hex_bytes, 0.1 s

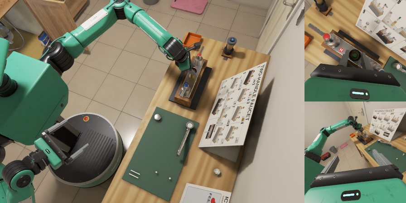R -337 757 248, 61 35 71, 68 23 -69, 110. L 139 981 659, 50 87 0, 0 0 -100, 38. Base. Camera 1937, -7 90 44, 100 7 0

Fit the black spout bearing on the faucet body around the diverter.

8008008008008008000007F3801816800800800BDF800800800
